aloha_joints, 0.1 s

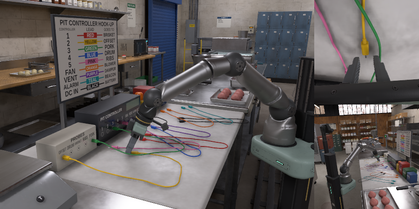R joints -1 49 -3 65 -10 43 28, 782 -38 25, 39 -16 -91, 38 93 0, 26. Torso joints 431. Camera 1083 930 478, -38 -89 -26, -92 39 1
[-0.021, 0.855, -0.048, 1.142, -0.178, 0.748, 0.491, 0.24, 0.431]

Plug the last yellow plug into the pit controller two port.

[-0.024, 0.849, -0.049, 1.157, -0.179, 0.740, 0.495, 0.24, 0.431]
